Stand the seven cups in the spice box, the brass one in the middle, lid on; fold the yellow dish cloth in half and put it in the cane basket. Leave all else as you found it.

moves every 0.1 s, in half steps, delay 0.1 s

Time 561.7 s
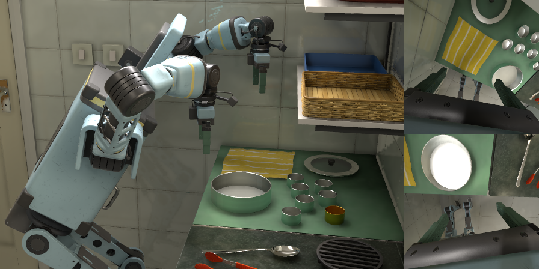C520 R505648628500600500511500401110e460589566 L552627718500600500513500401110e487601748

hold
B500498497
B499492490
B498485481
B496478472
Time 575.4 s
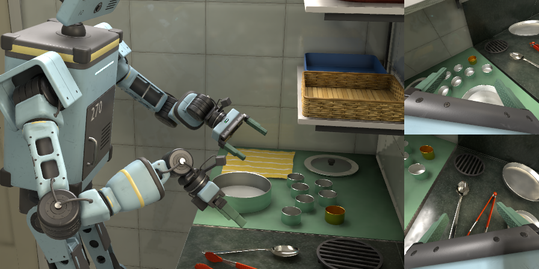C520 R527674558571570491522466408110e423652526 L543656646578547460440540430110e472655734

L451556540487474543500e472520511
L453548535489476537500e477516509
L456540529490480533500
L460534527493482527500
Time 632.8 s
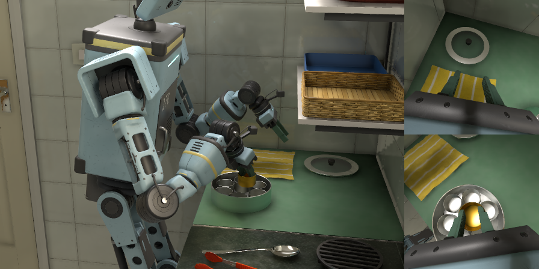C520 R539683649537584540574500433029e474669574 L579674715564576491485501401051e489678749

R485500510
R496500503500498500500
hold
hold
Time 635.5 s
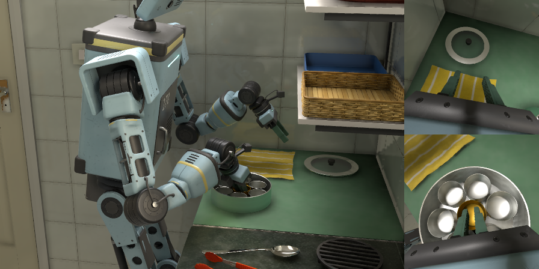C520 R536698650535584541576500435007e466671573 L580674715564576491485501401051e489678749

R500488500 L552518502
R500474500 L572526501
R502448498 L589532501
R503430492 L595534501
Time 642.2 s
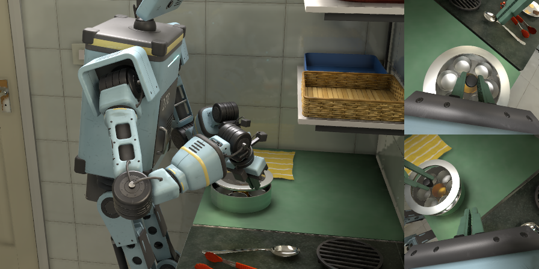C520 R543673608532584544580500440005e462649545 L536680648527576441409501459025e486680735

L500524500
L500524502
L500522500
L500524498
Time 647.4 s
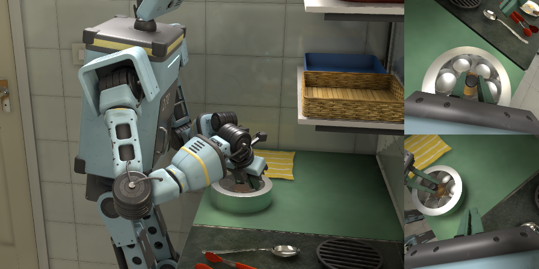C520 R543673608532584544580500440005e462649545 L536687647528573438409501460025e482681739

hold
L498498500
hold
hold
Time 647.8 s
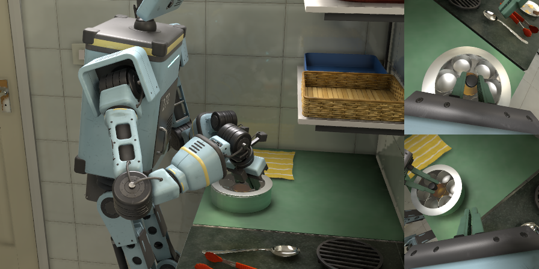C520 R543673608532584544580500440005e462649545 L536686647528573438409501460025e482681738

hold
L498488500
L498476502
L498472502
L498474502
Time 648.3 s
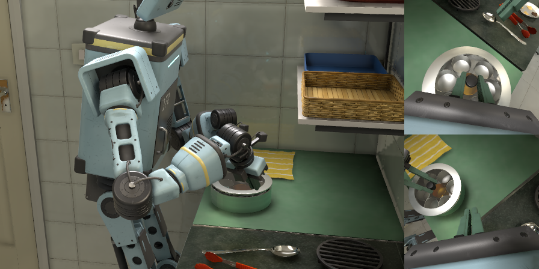C520 R543673608532584544580500440005e462649545 L536684647528573438409501459025e483681738

L498484502
hold
hold
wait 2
L500512500
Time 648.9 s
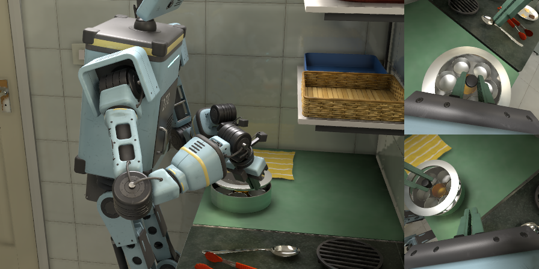C520 R543673608532584544580500440005e462649545 L535680647528573438409501460025e484680737

L502524500
L502528500
L500524500
L500522500502500500500
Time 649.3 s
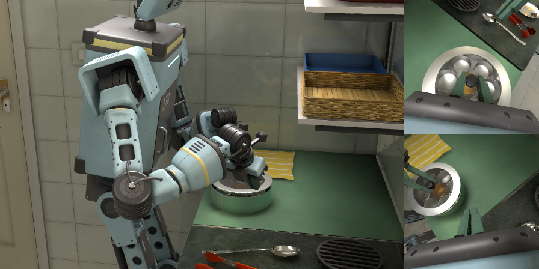C520 R543674608532584544580500440005e462649545 L536685647528573438409501460025e483681738

L500522500
L500522500502500502500
L500530500506500503500
L500538500508500503500
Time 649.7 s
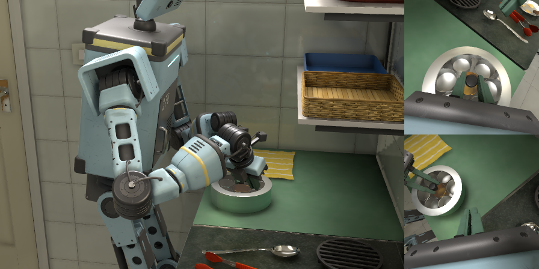C520 R543673608532584544580500440005e462649545 L536687647528573438409501460025e482681739

L500546500510500503500
hold
hold
hold
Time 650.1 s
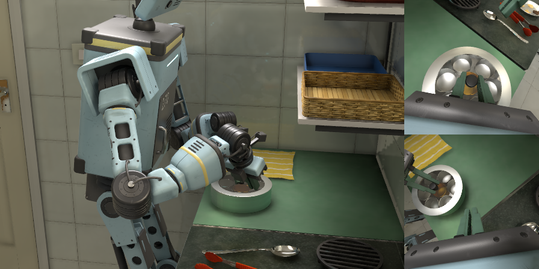C520 R542674608532584544580500440005e462649545 L536687647529573438408502460025e482681739

hold
hold
L500538500507500505500
L500530500506500503500
L500520500504500500500
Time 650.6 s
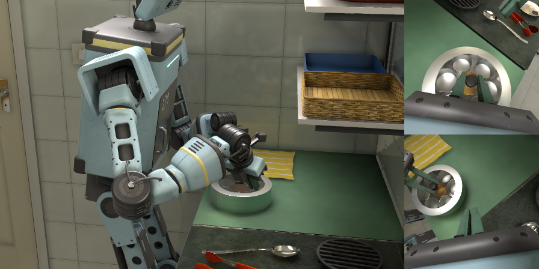C520 R543674608532584544580501440005e462649545 L536687647528573437408501460025e482681739

L500510500502500500500
L500504498
L500502498
L500498498
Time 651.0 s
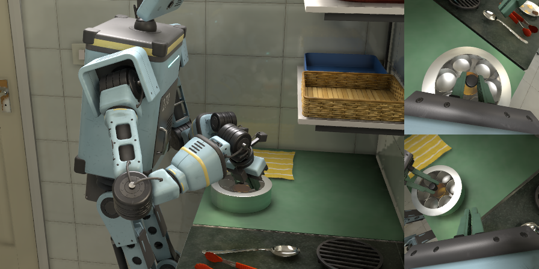C520 R543673608532584544580500440005e462649545 L536687647528573437408501460025e482681739

L500496500
hold
hold
hold
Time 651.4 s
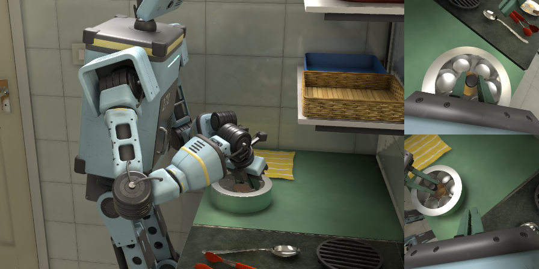C520 R543673608532584544580500440005e462649545 L536687647528573438408502460025e483681739

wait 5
L498502502
hold
hold
L500500500
L500498500
L500490500
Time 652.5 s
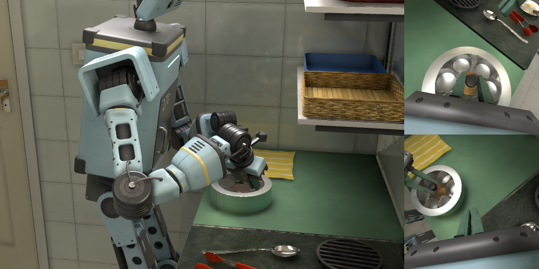C520 R543673608532584544580500440005e462649545 L536687647528573438408501460025e482681739

L500476500
L500452500
L498432500
L498426502
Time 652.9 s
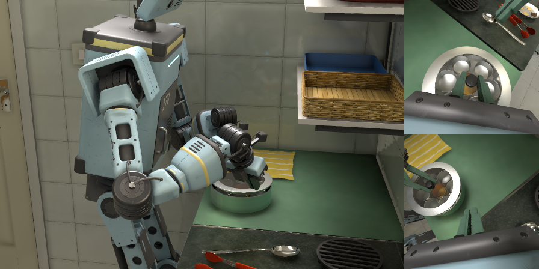C520 R543673608532584544580500440005e462649545 L536681647528573438408501460025e485680737

L498428502
L498444500e522490470
L500466500
L500486500
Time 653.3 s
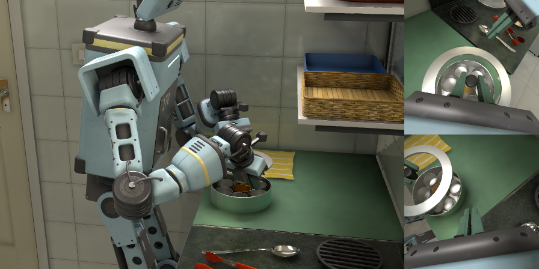C520 R543673608532584544580500440005e462649545 L535666647528573438408501460025e491678731

L500496500
hold
hold
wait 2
L500512500
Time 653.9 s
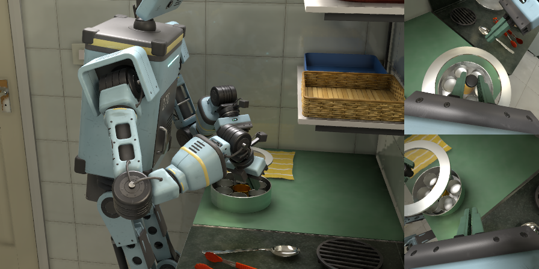C520 R543674608532584544580500440005e462649545 L535664647528573438408501460025e492678730

L500526500
L500546500
L500562502
L500568502
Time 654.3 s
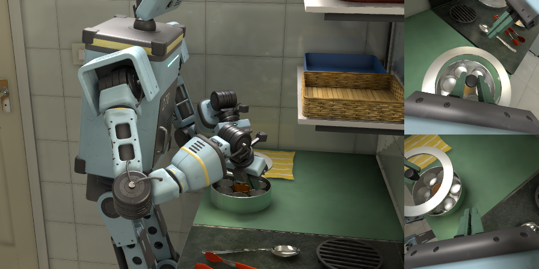C520 R543674608532584544580500440005e462649545 L535670647528573438408502460025e489679733

L500564500
L500548500
L498532502
L500522500
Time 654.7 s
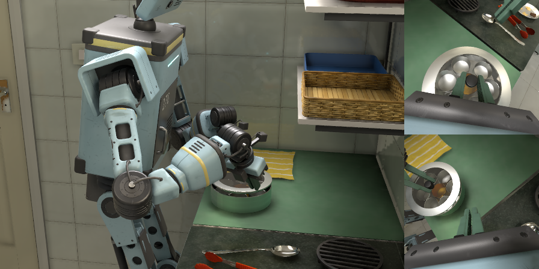C520 R543674608532584544580500440005e462649545 L535684647528573438408501460025e483680738

L500518500
L500516500502500500500
L498514502
L500514502504500500500
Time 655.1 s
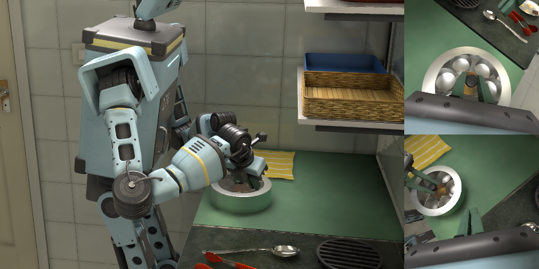C520 R543673608532584544580500440005e462649545 L535687647528573438408501460025e482681739

hold
L500508502504500500500
L500504502502500500500
L500500502
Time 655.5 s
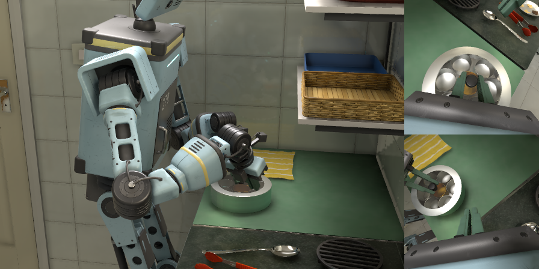C520 R543674608532584544580501440005e462649545 L535687647528573437408501460025e482681740

L500498502
hold
L500498500
hold
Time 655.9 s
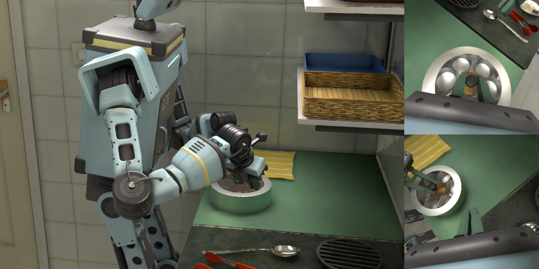C520 R543674608532584544580500440005e462649545 L535687647528573438408501460025e482681740

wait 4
L500498500
hold
L500498500
L500498500
hold
hold
L500498500
L500496500
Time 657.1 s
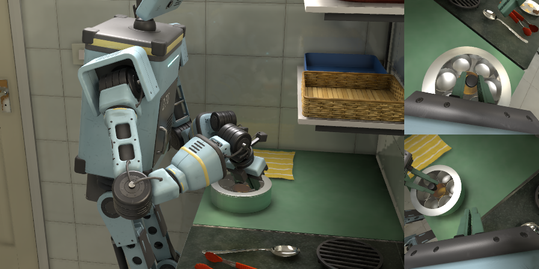C520 R543674608532584544580500440005e462649545 L535687647528573438408501460025e482681739

hold
hold
hold
L500504500
L500510500502500500500
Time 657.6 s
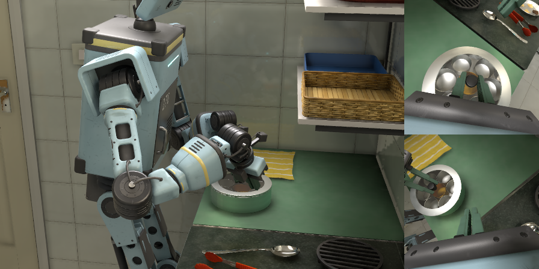C520 R543674608532584544580500440005e462649545 L536686647528573438408501460025e482681739

L498514502
L498514502504500500500
L498520502
L498526502
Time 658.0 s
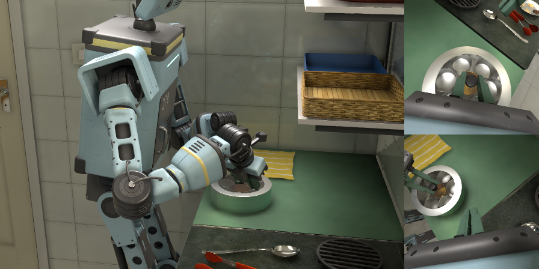C520 R543674608532584544580500440005e462649545 L536687647528573438408501460025e482680739

L498526502506500503500
hold
L498518502504500502500
L498508502
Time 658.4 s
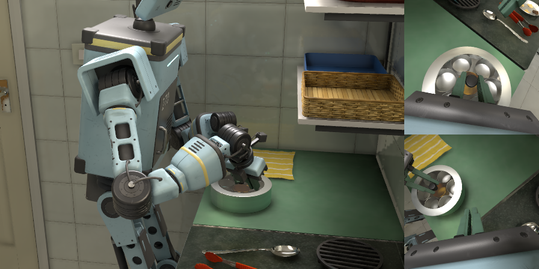C520 R543674608532584544580501440005e462649545 L536687647528573438408501460025e482680740

L498504502502500500500
L500500500
L500496500
L500494500
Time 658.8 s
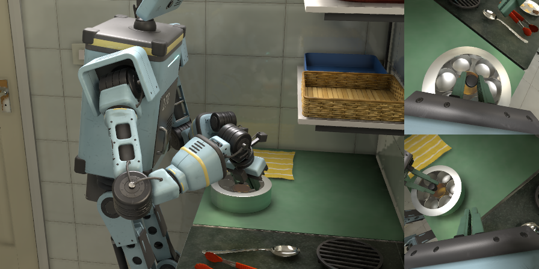C520 R543674608532584544580500440005e462649545 L535687647528573438408501460025e482681739

L500494500
hold
hold
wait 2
L500492500
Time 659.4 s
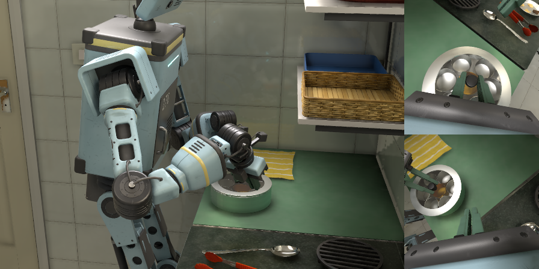C520 R543673608532584544580500440005e462649545 L535686647528573438408502460025e483680739

L500482500
L500464500
L500450500
L500442502e519496474
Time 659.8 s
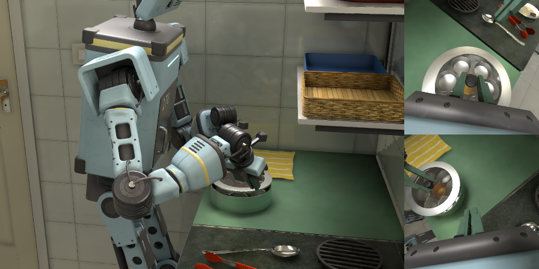C520 R543673608532584544580500440005e462649545 L536681647528573438408502460025e484680738

L498446502
L498460500
L500474500
hold
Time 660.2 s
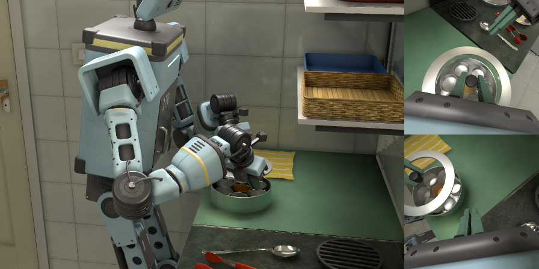C520 R543673608532584544580500440005e462649545 L535671647528573438408502460025e489679733

L500496500
hold
hold
L500514500
L500530500
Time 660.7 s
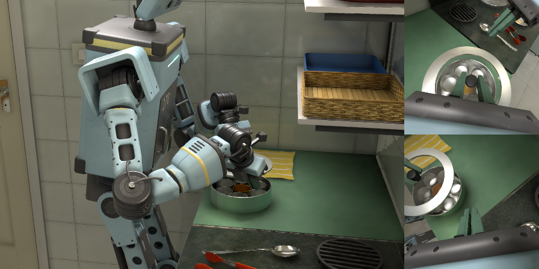C520 R543673608532584544580500440005e462649545 L535670647528573438408502460025e489679732

L500550500
L500562500
L500556500
L500538500
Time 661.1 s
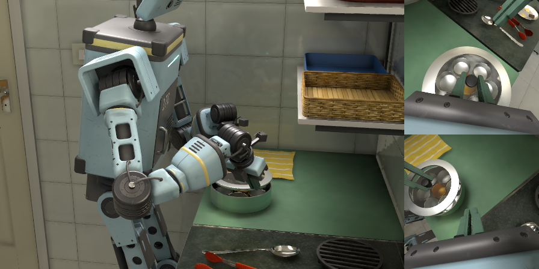C520 R543674608532584544580500440005e462649545 L535682647528573438408501460025e485680737

L500528500
L500522500
L498520502
L498518502502500502500
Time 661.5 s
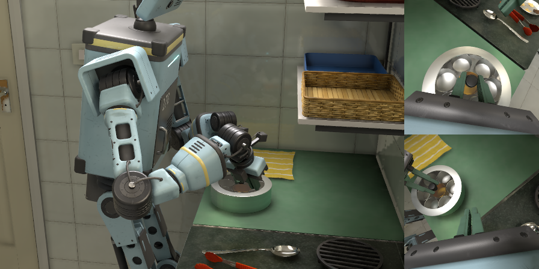C520 R543674608532584544580500440005e462649545 L536687647528573438408502460025e482681739

L498526502506500503500
L498534504508500503500
L498540504509500505500
L498546504511500505500
L498548504
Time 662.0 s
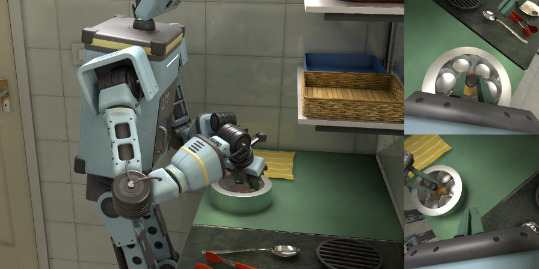C520 R543674608532584544580500440005e462649545 L536687647529572437408501460025e482681740

hold
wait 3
L500542504
L500536504510500503500
L500528502508500503500
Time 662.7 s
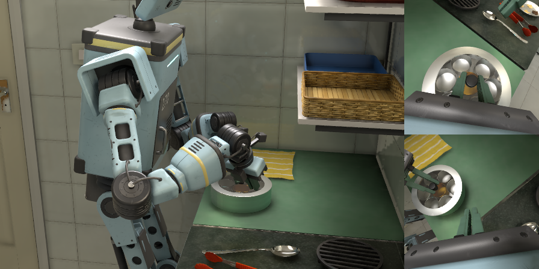C520 R543674608532584544580501440005e462649545 L536687647528573437408501460025e482681739

L500520502506500503500
L500512502504500500500
L500508502502500500517
L500506502
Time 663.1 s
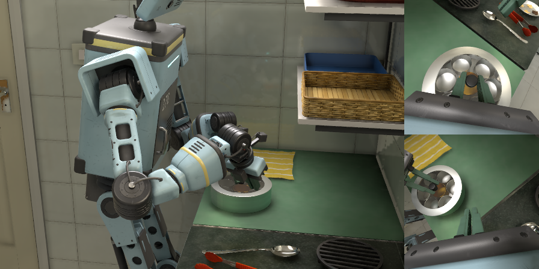C520 R543674608532584544580500440005e462649545 L536687647528572437408501460025e482681740

hold
hold
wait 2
L496506500
L496494500
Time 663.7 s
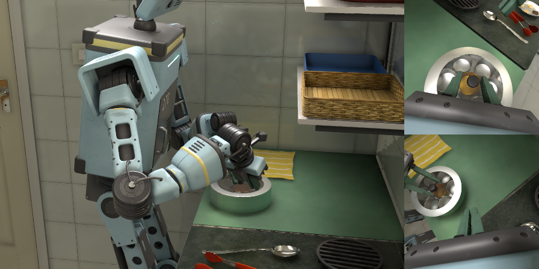C520 R543673608532584544580500440005e462649545 L536687647529572437408502460042e482681740

L498480502
L507460507
L513450512500498500500
L518462516500488500500
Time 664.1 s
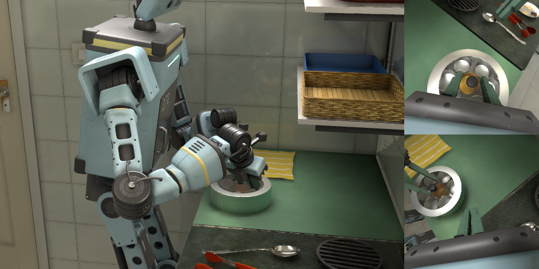C520 R543673608532584544580500440005e462649545 L536682648529573438408502460042e484680739

L522482521500478502500
L525494525502470502500
L529496530502466500500
L532496534500464500500
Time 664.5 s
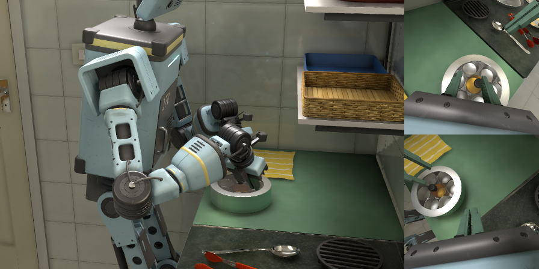C520 R543673608532584544580500440005e462649545 L541677652537573443415501447042e485680736

L536496539500464500500
L537496541500464500500
L537498541500466502500
L537498541500466502500
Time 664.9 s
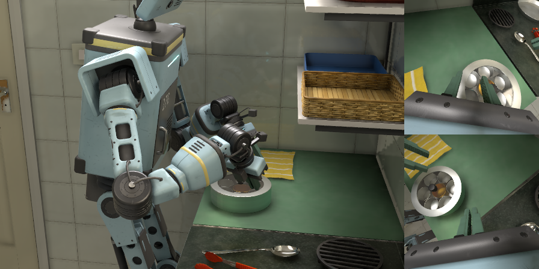C520 R543673608532584544580500440005e462649545 L548675661551573455433501426042e483681735

L538496539500464500500
L537496541502464500500
L535496541502464500500
L532496536500466500500
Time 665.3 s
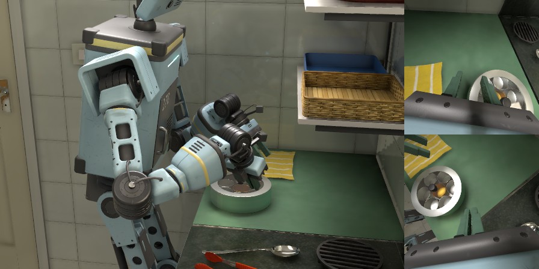C520 R543673608532584544580500440005e462649545 L557674670561574470455501411042e482681731

L528498532500472500500
L521498525500480500500
L514498516500486500500
L505500507
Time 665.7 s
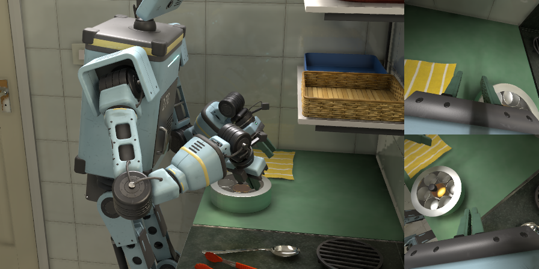C520 R543673608532584544580500440005e462649545 L563674677566574483475501403042e483680728

hold
hold
L500500500
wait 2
R500502502 L497502496500504500504
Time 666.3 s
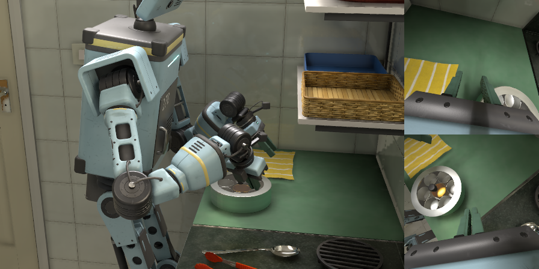C520 R543673608532584544580500440005e462649545 L564673677566574485477501403042e483680728

R498502504 L491502489500510500500
R497504510 L482504480500516500500
R494506513 L475504473500524500500
R494510519 L470506466500530500500
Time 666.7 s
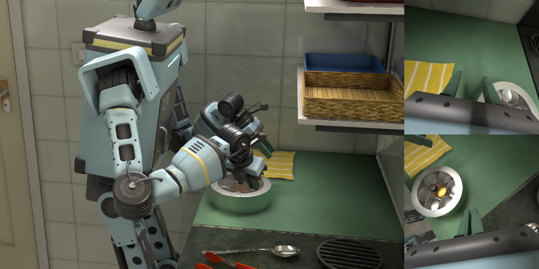C520 R543674609532584544580500440005e462649546 L562674675565574481471501404046e483680729

R493512525 L466506462500532500500
R490514529 L464506461500534500500
R488514533 L466506462500534500500
R487516537 L464508461500534500500
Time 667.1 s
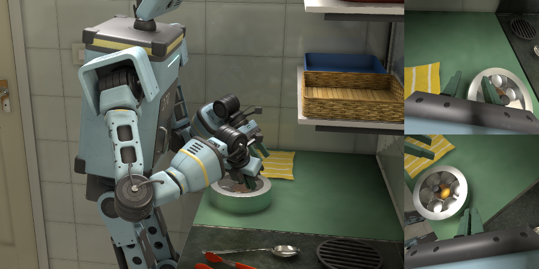C520 R541677615532584544580500440005e463652548 L554675666557574464446501416046e482681732

R487520539 L464508461500534500500
R487518537 L464506463498534500500
R487516537 L464506463498534500500
R490514531 L462506463500534500500
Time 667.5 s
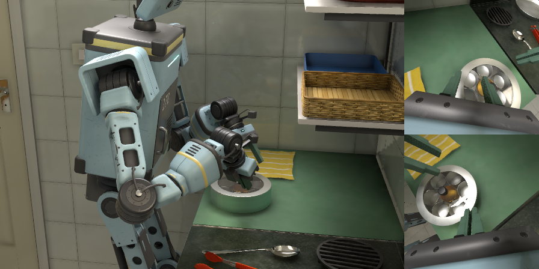C520 R538680622532584544580500440005e463656552 L547677659548573452428501430046e482681735

R493512525 L464506463500534500500
R493510521 L468506466500532500500
R494508515 L471504470500528500500
R497506510 L478502479500520500500
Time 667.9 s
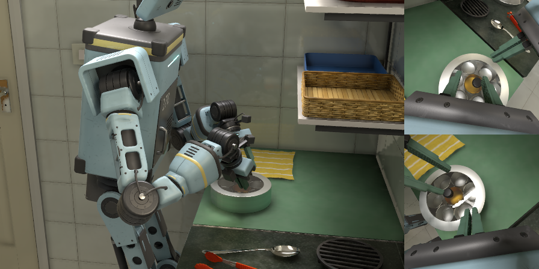C520 R536683629532584544580500440005e464659555 L538678650533573441412501453046e485680737

R497504506 L487502488500512500500
L493502493
R500500502 L498502498
hold
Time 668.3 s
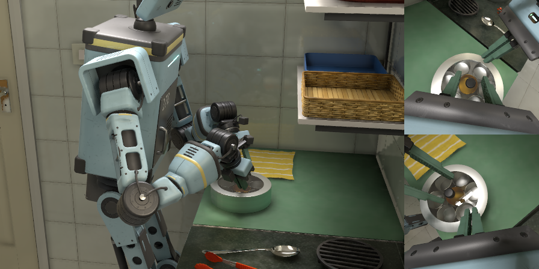C520 R536684630532584544580500440005e464660556 L535678647528573438408501460046e486680737

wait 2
R500502500 L500506500
R500504500 L500516500
R500508500 L498528500
R500510500 L498536500498500498500
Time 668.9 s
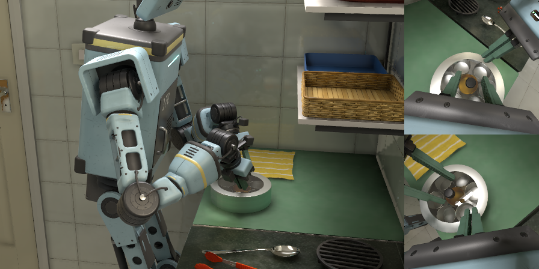C520 R536684630532584544580500440005e464660556 L536680647528573438409501460046e485680737

R500510500 L498532498
R500506500 L498520498
hold
hold
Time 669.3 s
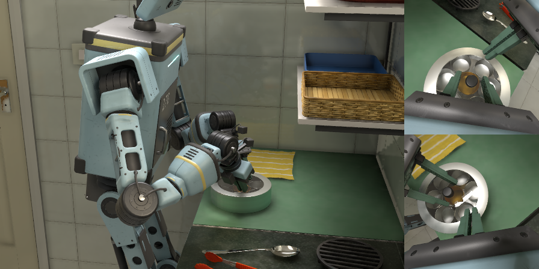C520 R536686630532584544580500440005e463661556 L535686647529573438409502460046e482681740

hold
L500500502500500500460
L500500500500500500460
L500500500500500500460
